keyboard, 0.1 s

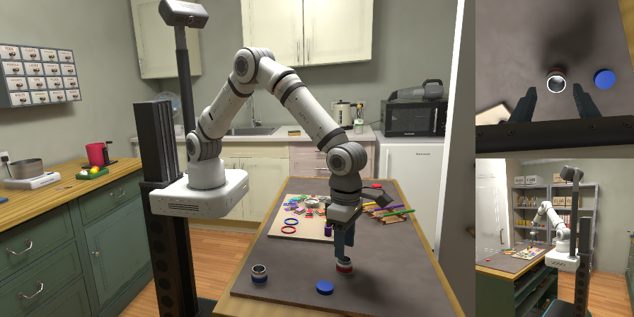R 235 408 674, 0 100 1, -64 0 -77, 54. Base. Camera 486, -2 24 97, 100 7 0

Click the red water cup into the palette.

> a1 f2
